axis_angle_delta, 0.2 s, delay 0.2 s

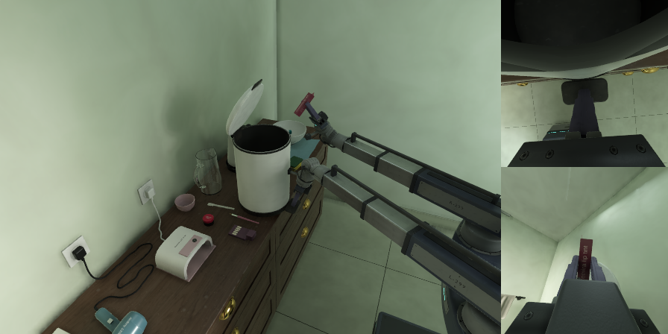R 762 -374 455, 37 44 82, 76 -65 0, 22. L 746 -213 32, 28 -1 -96, -1 -100 0, 0. Camera 362 858 1020, 40 -72 -57, -89 -46 -5

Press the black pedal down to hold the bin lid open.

right position: 0.0 0.0 -0.2; gripper: 1.9
left position: 0.0 0.0 -0.3; rotation: 0.01 -1.00 -0.06 0.3
